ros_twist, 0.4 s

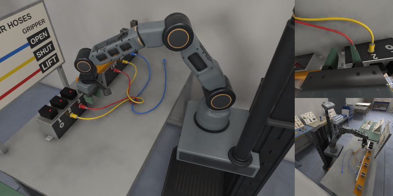R 561 126 947, 10 -2 -99, 20 98 0, 35. Base. Camera 122 696 1551, 24 -70 -68, -96 -29 -4

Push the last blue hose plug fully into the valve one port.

twist: {linear: {x: -0.098, y: -0.215, z: 0.009}, angular: {x: -0.01, y: 0.01, z: -0.53}}
gripper: {position: 0.035}
cmd_vel: {linear: {x: 0.000, y: 0.000}, angular: {z: 0.000}}
